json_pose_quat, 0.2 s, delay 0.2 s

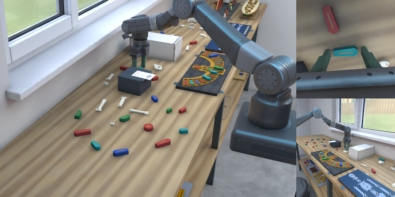R 703 -344 20, 0 0 -100, -17 -99 0, 70. Base. Camera 35 1392 833, 30 -83 -47, -94 -35 3
{"arm": {"position": [0.703, -0.344, 0.020], "rotation": [0.000, -0.996, 0.085, -0.001], "gripper": 0.070}, "base": [0.000, 0.000, 0.000]}

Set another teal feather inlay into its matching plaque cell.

{"arm": {"position": [0.702, -0.344, 0.018], "rotation": [0.001, -0.996, 0.085, -0.001], "gripper": 0.047}, "base": [0.000, 0.000, -0.001]}
